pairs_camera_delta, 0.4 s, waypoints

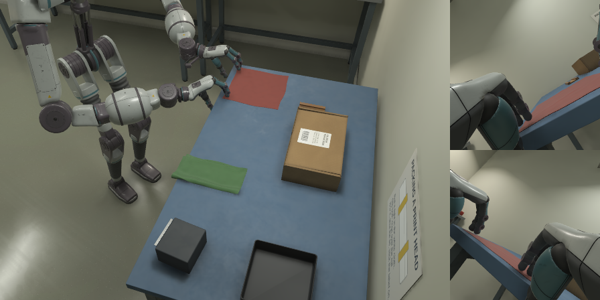R -7 -249 1694, 75 30 59, 62 -64 -46, 74, tips 11 -26 146, 30 69 155, 6 68 155. L 54 -393 1820, 75 56 37, -63 42 65, 74, tips 10 26 145, 30 -68 154, 6 -68 154. Base. Camera 1939, 0 -68 -74

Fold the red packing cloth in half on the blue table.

R: position x=+7 y=+5 z=+3 grip=+1 thumb thumb_x=+0 thumb_y=+0 thumb_z=-1 index index_x=+0 index_y=+0 index_z=+0 middle middle_x=+0 middle_y=+0 middle_z=+0 | L: position x=+4 y=+6 z=+6 rotation rx=+0.0 ry=+0.0 rz=+0.1 thumb thumb_x=+0 thumb_y=+0 thumb_z=+0 index index_x=+0 index_y=+0 index_z=+0 middle middle_x=+0 middle_y=+0 middle_z=+0 | base forward=+0 left=+0 turn_left=+0.0
